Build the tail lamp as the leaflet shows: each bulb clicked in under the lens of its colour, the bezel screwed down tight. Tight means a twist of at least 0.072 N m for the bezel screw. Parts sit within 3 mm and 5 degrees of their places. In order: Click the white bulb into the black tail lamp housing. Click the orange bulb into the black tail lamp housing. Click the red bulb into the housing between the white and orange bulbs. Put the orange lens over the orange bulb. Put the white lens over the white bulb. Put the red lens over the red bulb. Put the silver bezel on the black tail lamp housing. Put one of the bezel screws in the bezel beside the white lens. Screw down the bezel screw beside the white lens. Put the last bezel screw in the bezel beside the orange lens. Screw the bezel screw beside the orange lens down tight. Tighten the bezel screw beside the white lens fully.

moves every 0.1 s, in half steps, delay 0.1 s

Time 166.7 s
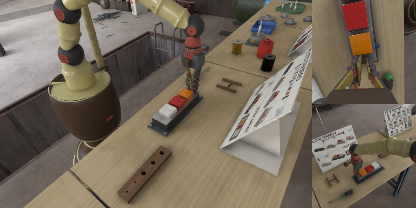C540 R532643442500600499437501578012e441526472

hold
hold
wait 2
R496498501500454500500
R493498504500408500500
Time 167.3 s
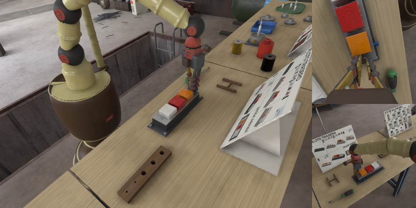C540 R532643442501600500441501581012e441526472

R491498503498384499500
R491498502498382499500
R491498502500380500500
R492498500499380502495
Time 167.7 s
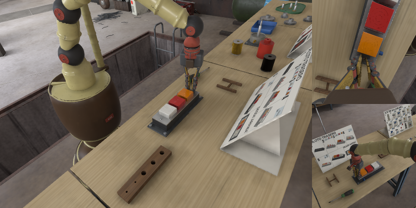C540 R531643443501600499402501522012e440525472

R490498497500382500500
R490498497500390500500
R493498496500428500500
R497498497498478499500
